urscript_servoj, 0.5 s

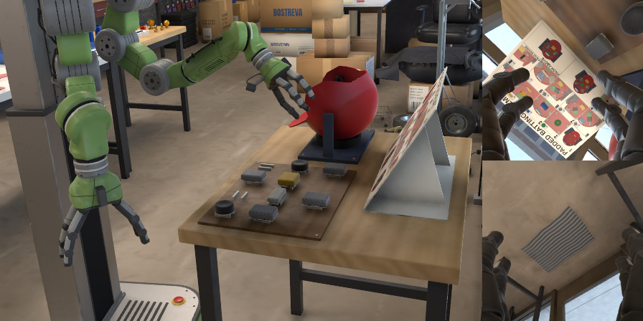R joints 63 -19 70 62 119 149 17, 260 -550 95, 0 0 -100, 78 63 0, 126, tips 18 -74 147, 18 74 147, -18 74 147, -18 -74 147. L joints -13 -26 68 78 36 -88 -22, 586 34 201, 66 -33 -67, -22 77 -59, 73, tips 18 44 147, 18 -45 147, -18 -44 146, -18 44 147. Torso joints 679. Base. Camera 730 -1446 629, -20 91 -36, 98 19 -6
servoj([1.1007, -0.3249, 1.2206, 1.0791, 2.0773, 2.6024, 0.2967]) # right
rq_move(0) # right
set_thumb([0.018, -0.074, 0.147]) # right
set_index([0.018, 0.074, 0.147]) # right
set_middle([-0.018, 0.074, 0.147]) # right
set_ring([-0.018, -0.074, 0.147]) # right
servoj([-0.2332, -0.4489, 1.1946, 1.3604, 0.6240, -1.5361, -0.3878]) # left
rq_move(107) # left
set_thumb([0.018, 0.044, 0.147]) # left
set_index([0.018, -0.045, 0.147]) # left
set_middle([-0.018, -0.044, 0.146]) # left
set_ring([-0.018, 0.044, 0.147]) # left
set_torso([0.679])
set_base([0.000, 0.000, 0.0000])

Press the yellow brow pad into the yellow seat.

servoj([-0.5253, -0.4220, 1.0558, 1.3077, 0.2756, -1.4984, -0.6185]) # left
rq_move(108) # left
set_thumb([0.018, 0.045, 0.146]) # left
